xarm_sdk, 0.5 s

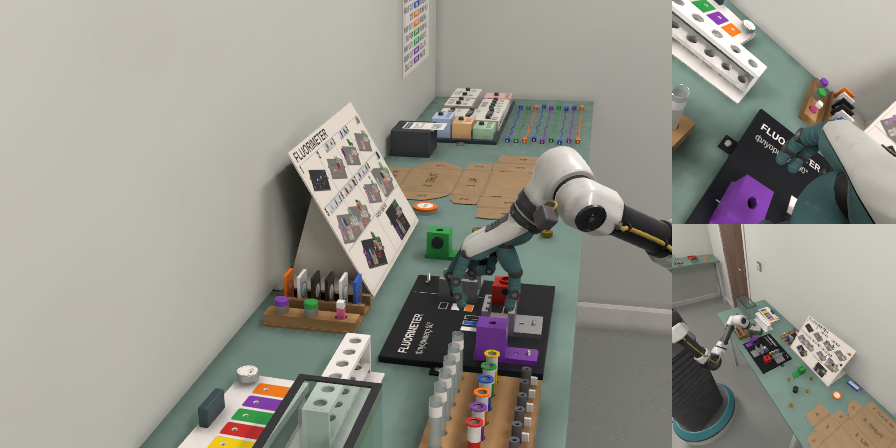R 446 -355 88, -1 -1 -100, 88 -48 0, 55, tips 15 11 124, 24 82 125, 6 82 125, -10 41 63, -22 40 56. Base. Camera 955 826 670, -22 -92 -34, -97 24 -3
arm.set_servo_cartesian([446.4, -354.6, 88.5, -179.9, 0.8, 61.1])
arm.set_gripper_position(490)
arm.move_thumb(15.1, 11.2, 124.4)
arm.move_index(23.5, 81.5, 125.4)
arm.move_middle(6.0, 81.6, 125.5)
arm.move_ring(-10.1, 40.6, 63.3)
arm.move_little(-21.9, 39.6, 56.2)
base.move(0.0, 0.0, 0.0)

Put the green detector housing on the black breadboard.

arm.set_servo_cartesian([478.5, -464.1, 92.1, -180.3, 0.0, 67.4])
arm.set_gripper_position(488)
arm.move_thumb(15.1, 11.4, 124.4)
arm.move_index(23.6, 81.9, 125.4)
arm.move_middle(6.0, 81.7, 125.5)
arm.move_ring(-10.0, 40.6, 65.7)
arm.move_little(-20.9, 38.6, 59.2)
